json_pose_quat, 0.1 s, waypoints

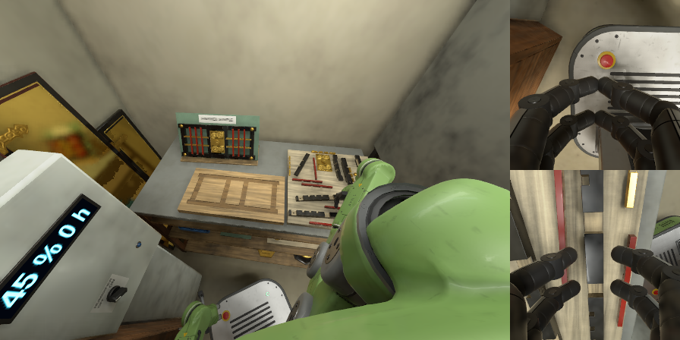R 259 -488 841, -1 0 -100, -90 44 0, 30, tips 18 -23 146, 18 23 147, -18 23 146, -18 -23 147. L 158 157 492, 0 0 -100, 0 -100 0, 0, tips 18 9 146, 18 -4 146, -18 -6 146, -18 7 146. Base. Head -22 50. Camera 101 -30 1494, 59 -24 -77, -38 -92 0
{"right": {"position": [0.259, -0.488, 0.841], "rotation": [0.003, 0.527, -0.850, 0.000], "gripper": 0.030, "thumb": [0.018, -0.023, 0.146], "index": [0.018, 0.023, 0.147], "middle": [-0.018, 0.023, 0.146], "ring": [-0.018, -0.023, 0.147]}, "left": {"position": [0.158, 0.157, 0.492], "rotation": [0.000, -1.000, 0.000, 0.000], "gripper": 0.000, "thumb": [0.018, 0.009, 0.146], "index": [0.018, -0.004, 0.146], "middle": [-0.018, -0.006, 0.146], "ring": [-0.018, 0.007, 0.146]}, "base": [0.000, 0.000, 0.000], "head": [-0.391, 0.879]}

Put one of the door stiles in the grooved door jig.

{"right": {"position": [0.257, -0.488, 0.840], "rotation": [0.001, 0.528, -0.850, 0.000], "gripper": 0.031, "thumb": [0.018, -0.024, 0.147], "index": [0.018, 0.023, 0.146], "ring": [-0.018, -0.023, 0.146]}, "left": {"thumb": [0.018, 0.007, 0.145], "index": [0.018, -0.002, 0.145], "middle": [-0.018, -0.003, 0.144], "ring": [-0.018, 0.004, 0.145]}, "head": [-0.377, 0.879]}
